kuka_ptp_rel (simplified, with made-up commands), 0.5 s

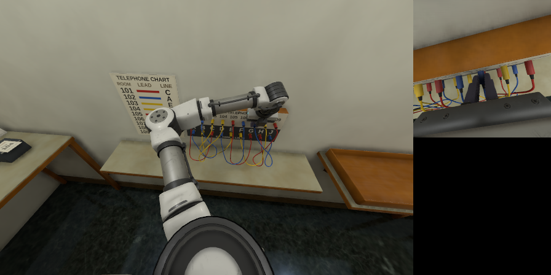R joints -34 95 79 109 -73 -92 -74, 772 -166 263, 43 0 -90, 0 -100 0, 13. Torso joints 651. Base. Camera 250 8 685, 70 7 -71, 10 -99 0

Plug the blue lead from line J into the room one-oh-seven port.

PTP_REL {A1 -0.12, A2 0.47, A3 -0.79, A4 0.51, A5 -0.73, A6 -0.70, A7 -0.30}
GRIP(26.8)
SET_base({forward -0.3, left 0.0, turn_left -0.01})
